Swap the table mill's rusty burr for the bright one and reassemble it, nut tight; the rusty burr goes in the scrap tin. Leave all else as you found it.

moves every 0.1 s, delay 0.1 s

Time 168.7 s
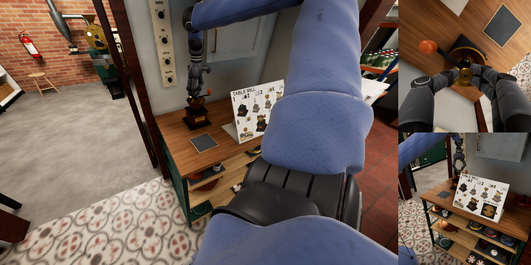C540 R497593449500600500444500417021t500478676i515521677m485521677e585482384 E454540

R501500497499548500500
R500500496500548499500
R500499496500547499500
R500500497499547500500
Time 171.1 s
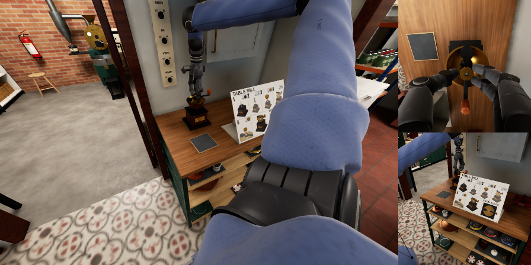C540 R497593448500600500454500589030t500474676i515527678m485527677e588489387 E454540

R501497499501451500500t500496501m500502501
R501498499501452500500
R501498499501452500500e494493498
R500498500500452500500
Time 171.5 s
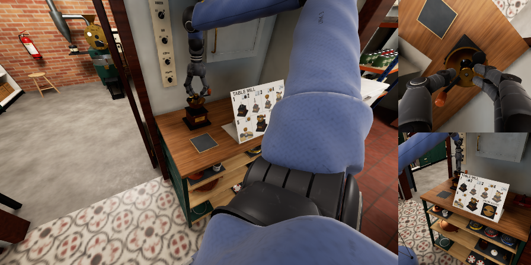C540 R497593448500600500404500526038t500469677i515529678m485530678e586483384 E454540

R500498500500451500500
R499497500501451500500
R500498499501452500500
R500498499501452500500
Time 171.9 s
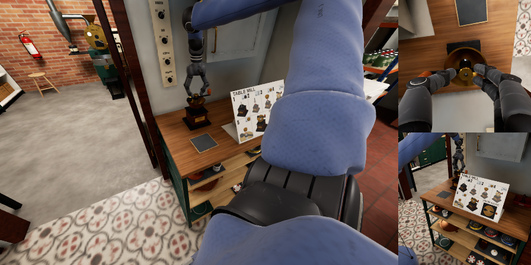C540 R497593449500600500411500455038t500469677i515529678m485530678e582477381 E454540

R499498499501451500500
R499498499501450500500
R499497499501450500500
R499497499501450500500
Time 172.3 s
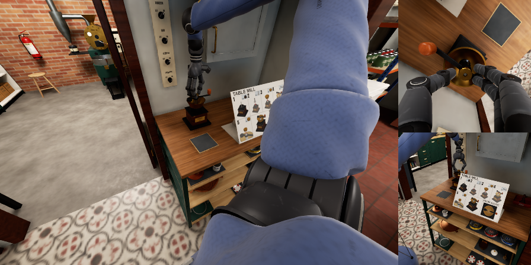C540 R497593449500600500466500406038t500469677i515529678m485530678e578470378 E454540

R499498499501450500500
R499498499500450500500
R499498499500449500500e488490495
R499497498501449500500
